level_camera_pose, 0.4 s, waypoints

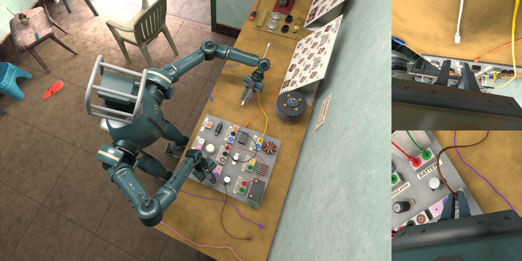R -20 1160 187, 37 86 -36, -70 1 -72, 10. L 175 1157 631, -44 68 -58, 80 -1 -61, 27. Base. Camera 1231, -8 93 36, 100 9 0
R495790297537586464430501428010 L544789408456568442580499439027 B500500500

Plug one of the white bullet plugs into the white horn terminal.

R495790297537586464430500428000 L544799412459557428586499450027 B499501500
